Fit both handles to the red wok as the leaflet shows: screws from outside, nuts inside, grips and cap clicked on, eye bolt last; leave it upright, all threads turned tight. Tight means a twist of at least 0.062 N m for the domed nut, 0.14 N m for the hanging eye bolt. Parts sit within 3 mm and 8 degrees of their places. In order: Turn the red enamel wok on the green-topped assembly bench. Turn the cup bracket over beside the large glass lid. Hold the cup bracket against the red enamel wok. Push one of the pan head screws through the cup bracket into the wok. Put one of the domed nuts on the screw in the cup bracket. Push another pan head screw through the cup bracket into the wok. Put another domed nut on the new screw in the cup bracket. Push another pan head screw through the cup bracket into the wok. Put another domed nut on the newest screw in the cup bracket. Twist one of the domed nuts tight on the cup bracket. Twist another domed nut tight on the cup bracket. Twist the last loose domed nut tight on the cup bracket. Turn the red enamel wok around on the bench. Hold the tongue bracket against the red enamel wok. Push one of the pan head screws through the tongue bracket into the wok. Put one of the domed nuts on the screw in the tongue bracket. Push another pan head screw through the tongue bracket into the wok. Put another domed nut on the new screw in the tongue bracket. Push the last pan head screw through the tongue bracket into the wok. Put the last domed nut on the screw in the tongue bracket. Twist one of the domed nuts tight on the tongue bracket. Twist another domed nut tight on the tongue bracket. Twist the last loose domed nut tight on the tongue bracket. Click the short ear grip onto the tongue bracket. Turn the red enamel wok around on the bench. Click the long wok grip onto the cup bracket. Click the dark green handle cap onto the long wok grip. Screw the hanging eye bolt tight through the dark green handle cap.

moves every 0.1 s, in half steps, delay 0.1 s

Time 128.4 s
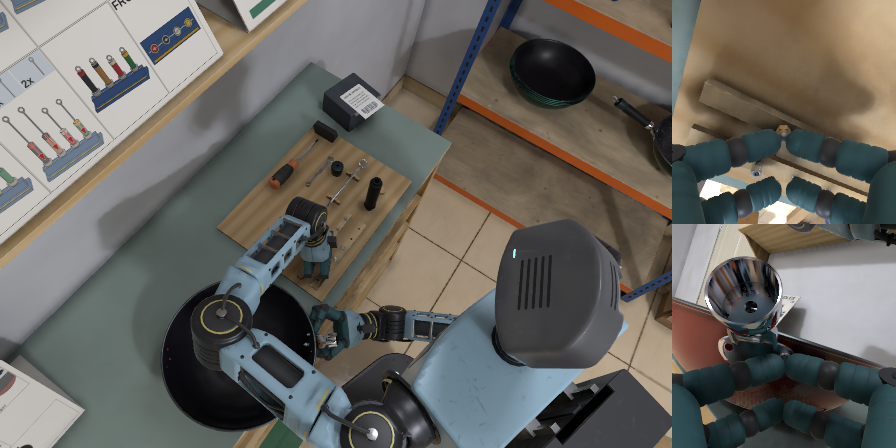C561 R504754322408469478489468594000t519493609i519508609m481506610r481493613e627746322 L514766369520598498511500599001t519508610i519491609m481491609r481509609e471689304

Lt500499498i500503497m500501498r500499498
Lt500498497i500504496m500502497r500498497
hold
Lt500497499i500504498m500503498r500497498
hold
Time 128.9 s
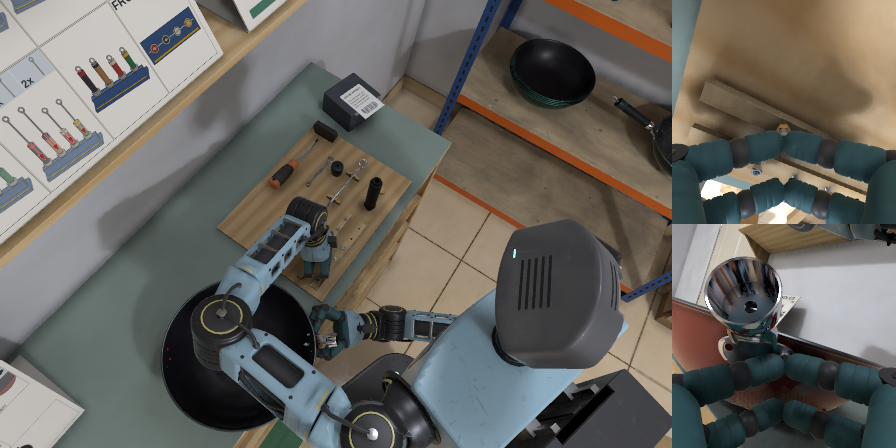C561 R504754321408469478489468594000t519493609i519508609m481506610r481493613e627746322 L514766369520598498511500599000t519507608i519492608m481493608r481507608e471689304

L502498500
L502496500
L502494498
L502492498
L500486498
L500482498t500497498i500505497m500504498r500496498
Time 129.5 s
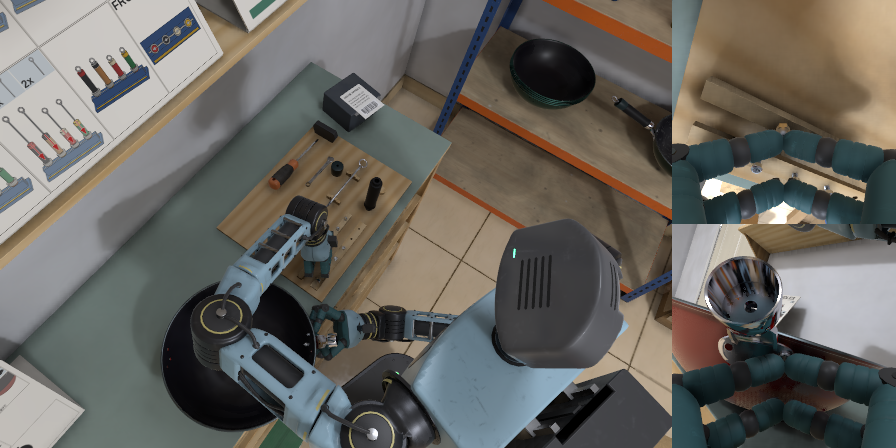C561 R504754322408469478489468594000t519493609i519508609m481506610r481493613e627746322 L514765369520598498511500599000t519506609i519492609m481494608r481506608e471688304

L502474500
L502472500
L502470500
L502478498
